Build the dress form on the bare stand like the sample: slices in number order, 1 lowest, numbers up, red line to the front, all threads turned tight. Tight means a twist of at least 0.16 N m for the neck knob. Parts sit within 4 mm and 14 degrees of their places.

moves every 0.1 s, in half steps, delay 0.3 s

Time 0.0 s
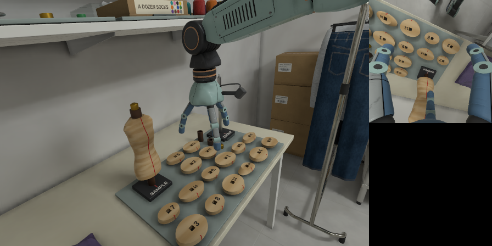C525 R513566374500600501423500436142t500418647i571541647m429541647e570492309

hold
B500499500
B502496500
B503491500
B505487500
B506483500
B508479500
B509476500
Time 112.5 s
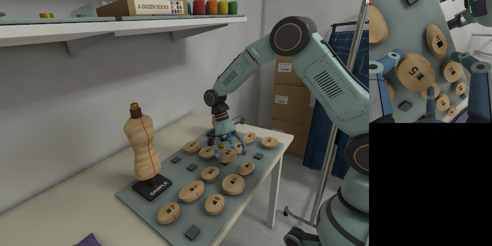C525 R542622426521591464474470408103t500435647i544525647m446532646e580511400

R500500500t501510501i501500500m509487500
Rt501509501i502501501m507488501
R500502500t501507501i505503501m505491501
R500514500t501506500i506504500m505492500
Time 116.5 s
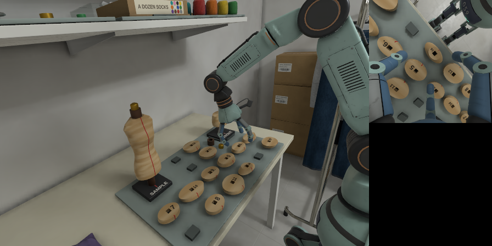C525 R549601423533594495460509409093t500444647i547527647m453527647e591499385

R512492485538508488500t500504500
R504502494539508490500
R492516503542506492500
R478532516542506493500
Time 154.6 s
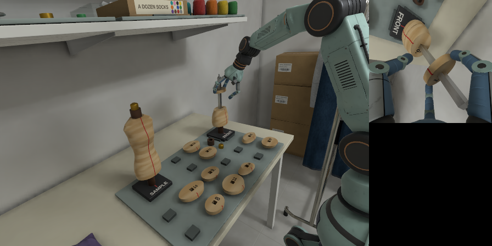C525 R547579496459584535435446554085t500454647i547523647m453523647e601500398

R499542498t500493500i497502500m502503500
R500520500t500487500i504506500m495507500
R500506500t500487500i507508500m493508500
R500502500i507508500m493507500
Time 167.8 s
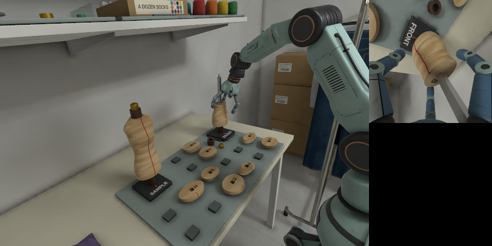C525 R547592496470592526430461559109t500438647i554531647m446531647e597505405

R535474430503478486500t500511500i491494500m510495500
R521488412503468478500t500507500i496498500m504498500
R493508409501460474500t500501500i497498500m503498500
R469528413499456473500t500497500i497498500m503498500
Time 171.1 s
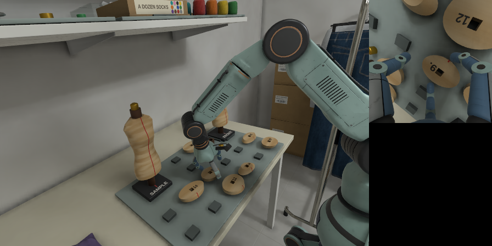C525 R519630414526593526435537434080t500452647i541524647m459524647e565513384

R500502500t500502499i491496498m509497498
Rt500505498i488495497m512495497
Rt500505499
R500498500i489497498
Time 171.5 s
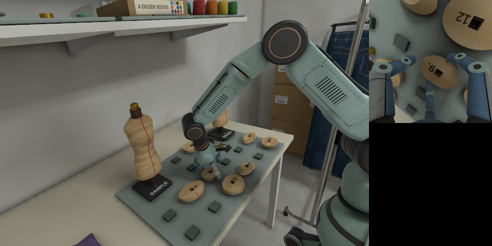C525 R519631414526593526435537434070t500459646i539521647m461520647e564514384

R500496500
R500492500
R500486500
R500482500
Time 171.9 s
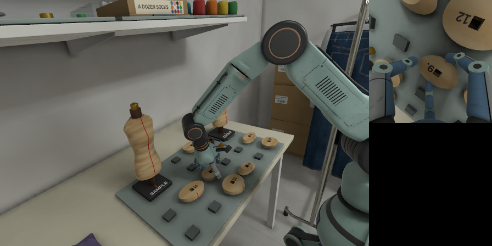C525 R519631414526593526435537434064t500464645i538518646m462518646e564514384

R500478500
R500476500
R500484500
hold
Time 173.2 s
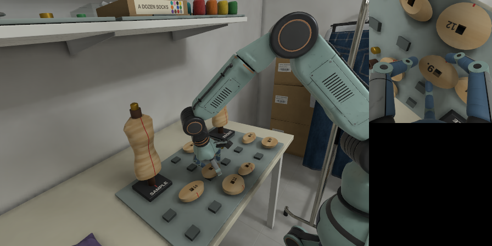C525 R519623405526593527435537433064t500465645i538518646m462518646e568509380

R498500401498496501500
R499504409496498501500
R501520438
R500536470
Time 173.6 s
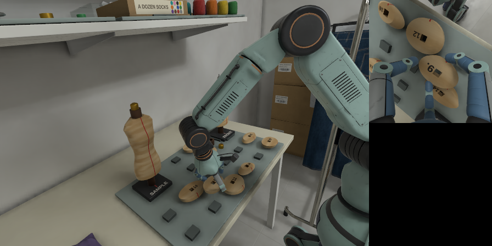C525 R518623383524593527437536432064t500465645i538518646m462518646e568508372

R499536490
R499524498t500499500
R500510500t500497500i492499499m508499499
Rt500493501i498502500m502503500
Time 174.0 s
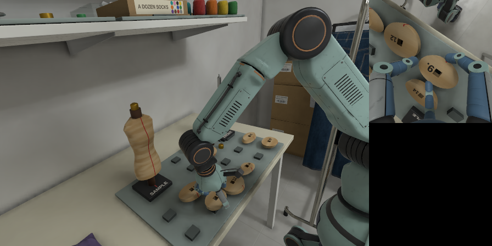C525 R518629374524593526437536431064t500465645i538518646m462518646e564510368

Rt500491502i502505501m499505501
R500500500m499505501
Ri501504500m499503500
R500498500t500494500i504504500m496504500
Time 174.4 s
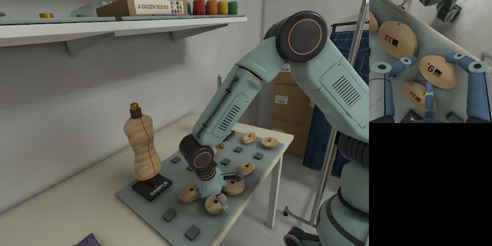C525 R518630374524594526437535431069t500460646i539519646m461520646e563511368

R500486500i504503500m496503500
R500472500501502502500t500495500i504502500m496502500
R501468497501518508500t500485500i513506500m487507500
R502470495500536517500t500485500i513507500m487507500
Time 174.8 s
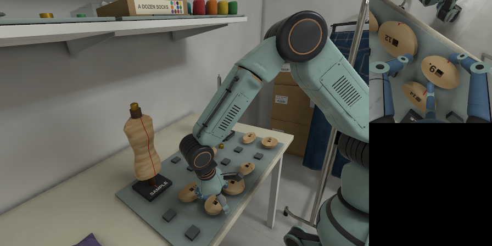C525 R518629374524594526437535431083t500451647i543525647m458525647e564510369

R504480492499548522500
R506492492498554524500
R505496490499556526500
R505498490499556526500
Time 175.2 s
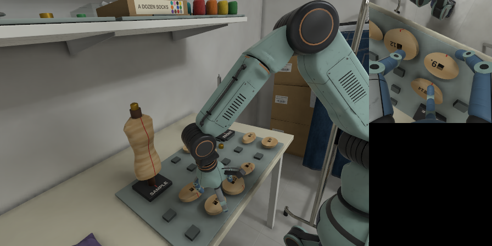C525 R518623373519596520419527448111t500436647i555532647m445532647e570506370

R506500492499556526500
R506500492499556526500
R505500490499556526500
R505502490499556526500
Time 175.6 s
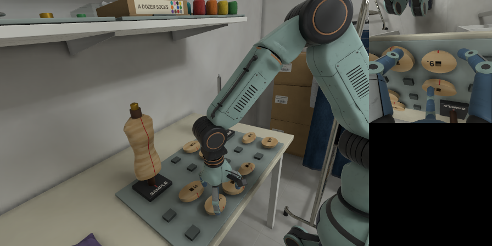C525 R519623370507599514401508488114t500435647i556533647m444533647e577502371

R505502490499556526500
R505500490499556526500
R505500490499554526500
R505500490500550523500
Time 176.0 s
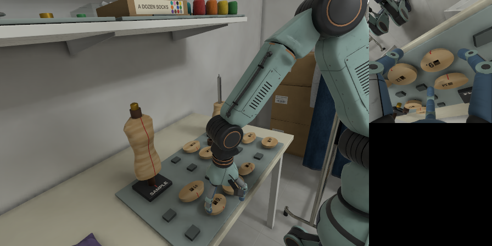C525 R520623368492599513405489530114t500435647i556533647m444533647e583499371

R504502492499536515500
R502502495500524511500
hold
hold
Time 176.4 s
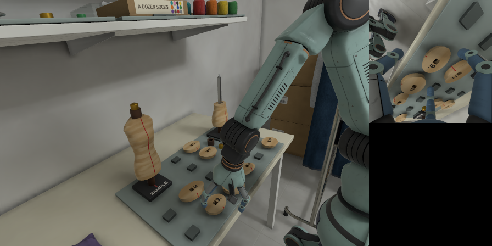C525 R520623366482597517425475561114t500435647i556533647m444533647e586497370

hold
R499514498
R499530496
R499538498
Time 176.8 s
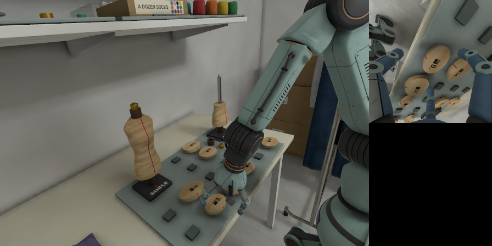C525 R520623366480596518429473565114t500435647i556533647m444533647e587497370

R500538500
R502532499
R502526499t500507500i496497500m505497500
R500514500t500513500i490494500m510494500
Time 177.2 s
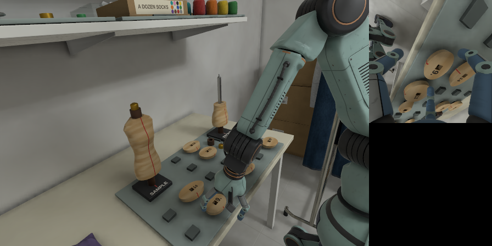C525 R520631365480596518428473565114t500435647i556533647m444533647e580500369

R500506500m510494500
R500502500i501501500m499500500
R500502500t500503500
Rt500503500i501502500m499502500
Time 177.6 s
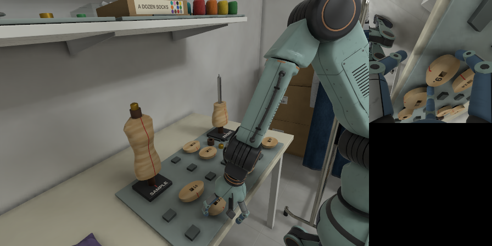C525 R520634365480596518428473564098t500446647i552529647m449529647e577501369

Rt500495500i494497500m507497500
Rt500498500i488493500m512493500
R500498500t500502500i485491500m515492500
R500496500t500505500
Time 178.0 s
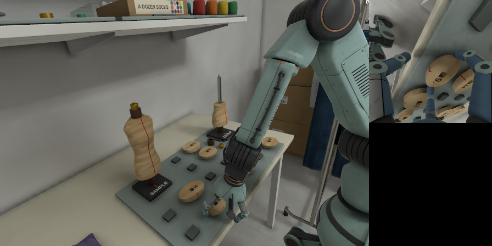C525 R520635365480596518428473565098t500449647i553530647m448530647e577501369

R500494500m513495499
R500488500i486497499
R500482500m513497499
R500478500
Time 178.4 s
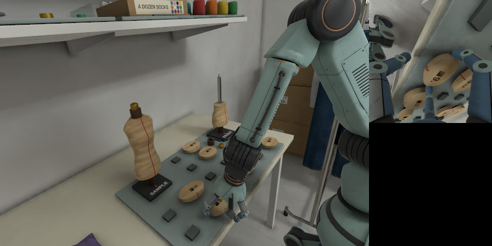C525 R520634365480596518428473565091t500450647i551524647m451524647e578501369

R499476498
R500486500
R500496500
hold
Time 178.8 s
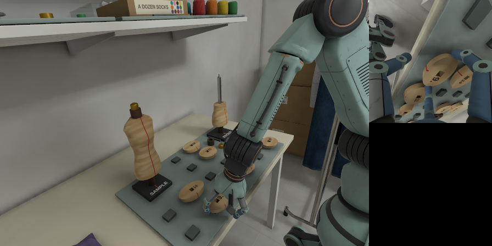C525 R520629365480596518428473564090t500451647i550524647m450522647e581499369

hold
R501476504
R502452512
R506438536
R511434562
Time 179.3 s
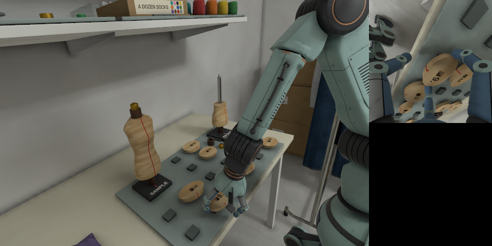C525 R520628365481596518428473564090t500451647i550524647m450522647e584498369

R516436579500498500500
R516438588501498502500
R517440589503500501500
R516442588
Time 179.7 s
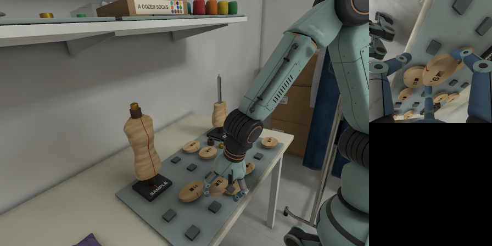C525 R522615375480596518428473564090t500451647i550524647m450522647e598493373

R517442589
R517442589503498501500
R516442588
R517442589
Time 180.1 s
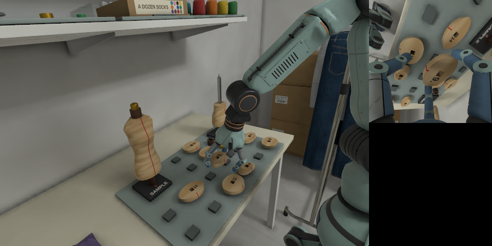C525 R526603392479596518428472564090t500451647i550524647m450522647e608491373

R516442588
R517442589504500501500
R517442589
R517442589503500501500
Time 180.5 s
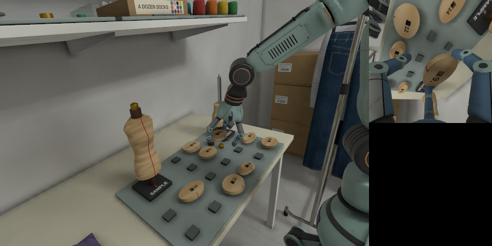C525 R530589414478596518428471563090t500451647i550524647m450522647e615490370

R515442590
R516444588
R516444588503498501500
R516442588
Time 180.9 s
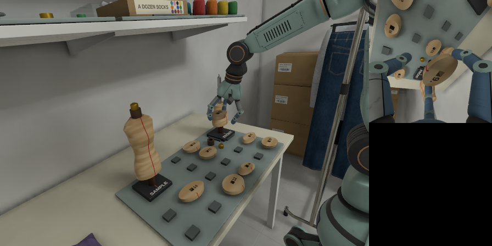C525 R534575434477595520428470562090t500451647i550524647m450522647e613491371

R517442589
R517444589504500501500
R518446591
R516450588
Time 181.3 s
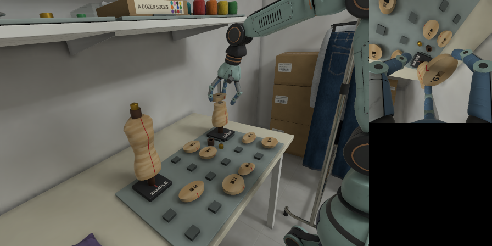C525 R538562454476595520427469561090t500451647i550524647m450522647e607492377

R517460589
R516470592503500501500
R517480589
R518488585
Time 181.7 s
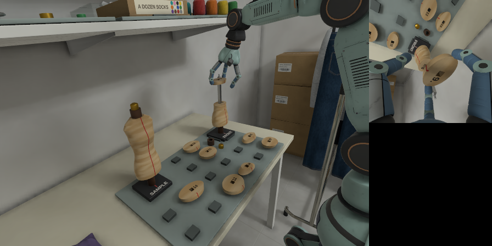C525 R542552471476595521427468561090t500451647i550524647m450522647e603495385

R513496566
R507500542
R503500520
hold
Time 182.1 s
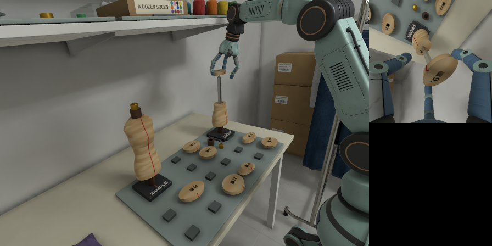C525 R546547493476595522427467560090t500451647i550524647m450523647e597504403

hold
hold
hold
R500512500
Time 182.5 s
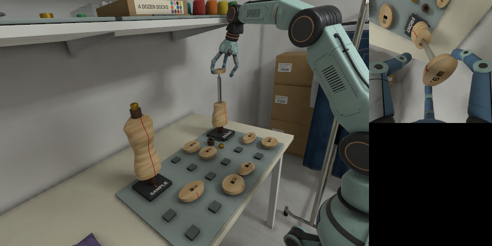C525 R547547496476594522427467560090t500451647i550524647m450523647e597506406

R499524498
R499530498
R500534500
R500538500
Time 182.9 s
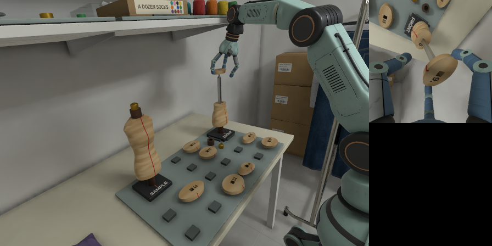C525 R547548496476594522427467560090t500451647i550524647m450523647e597505405

R500544500
R500562500
R500580500
R500592500
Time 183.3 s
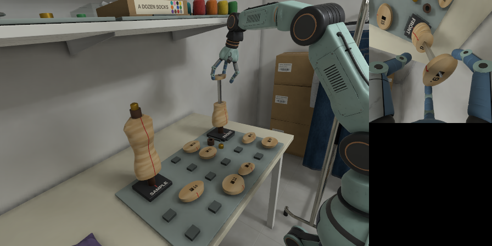C525 R546555496476594522427467560090t500451647i550524647m450522647e597505404

R500592500
R500580500
R500564500i488497500m512497500
R500544500t500496500i492499500m507500500
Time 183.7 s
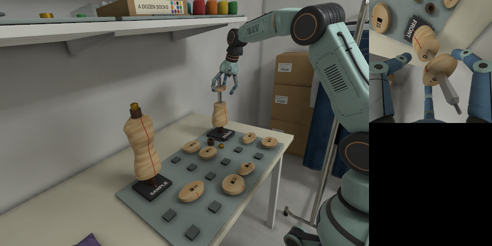C525 R546575496476594522427467560090t500451647i550524647m450522647e596505404

R500526500t500489500i501504501m498505501
R500512500t500485500i507508500m492508500
Rt500488500i507508500m492509500
R500500500i505507499m495507499
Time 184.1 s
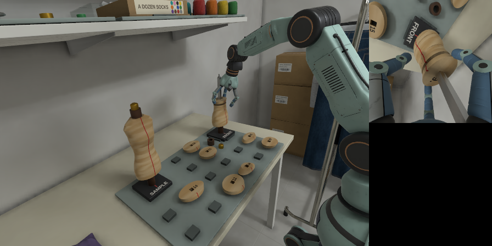C525 R546587496476594522427467560092t500449647i550523647m450522647e596507406

Ri502503500
Rm500502500
R503500497t500497500i503502500m498502500
R508498493i502501500
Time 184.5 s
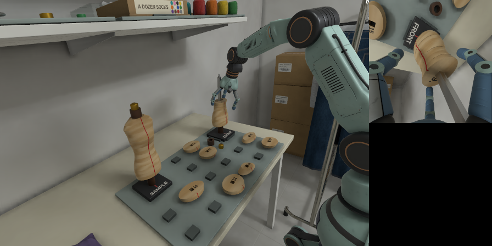C525 R546588496476594522427467560114t500435647i557532647m443531647e596507406

R518496485
R539496467
R558498449
R570504441498498501500
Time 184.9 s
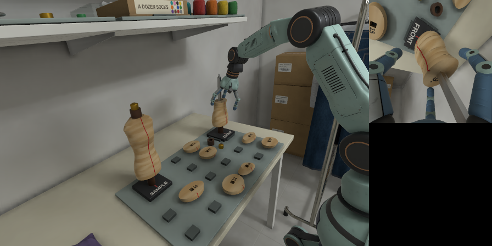C525 R547588496476594522427467560120t500432647i559534647m441534647e596506405

R578516440
R579530442497498499500
R576540445497498497500
R577546447
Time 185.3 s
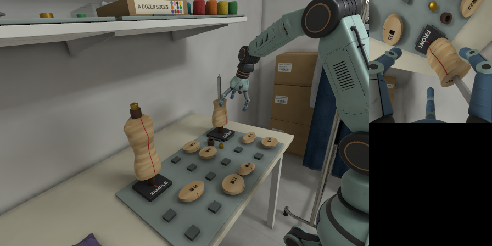C525 R561589484475594522427467560121t500432647i559534647m441534647e604498392

R577548447
R574550450497498497500
R572556451
R569564454497498499500
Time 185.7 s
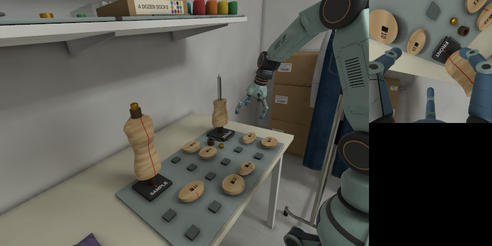C525 R576596473475595521426468559121t500432647i559534647m441534647e607495386

R562568459497498499500
R555572463
R542566470
R529548479
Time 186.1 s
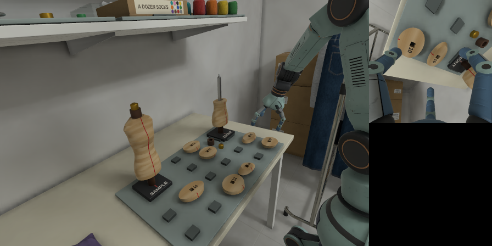C525 R592609462476595519425469559121t500432647i559534647m441534647e609494384

R516528490499498498500
R505512496
hold
hold
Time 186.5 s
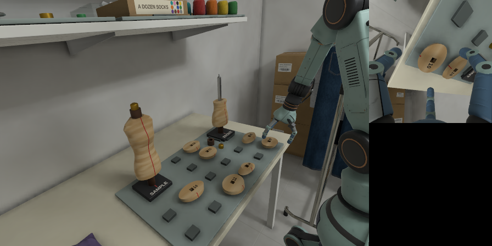C525 R602623456476595518425470559121t500432647i559534647m441534647e610496391

R500514500499500498500
R502530499497500497500
R503538501
R501536502499500498500
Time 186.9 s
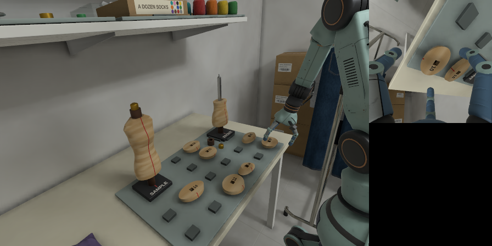C525 R602624455477596518424470558121t500432647i559534647m441534647e610496391

R500530500
R499524498t500507500i496498500m505497500
R500514500t500513500i490495500m510494500
R500506500i490494500m510494500
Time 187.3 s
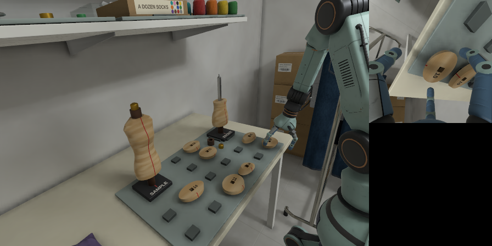C525 R603632455478596516424473559121t500432647i559534647m441534647e610499399

Ri501500500m500501500
R500502500t500503499i502502500m499502500
Rt500503499
Rt500494500i494497500m507496500
